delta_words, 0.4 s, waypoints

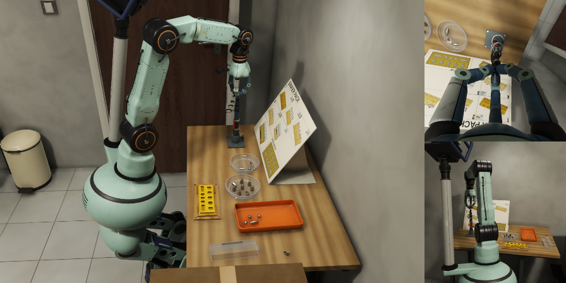R 112 736 1436, 0 100 0, 26 0 97, 5, tips 0 -11 145, 10 5 146, -8 6 145. Base. Camera 987, 0 56 83, 100 0 0

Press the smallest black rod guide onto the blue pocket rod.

R right 1 down 9 ccw 1 open 4t500519488i476487483m522486484 B500500500
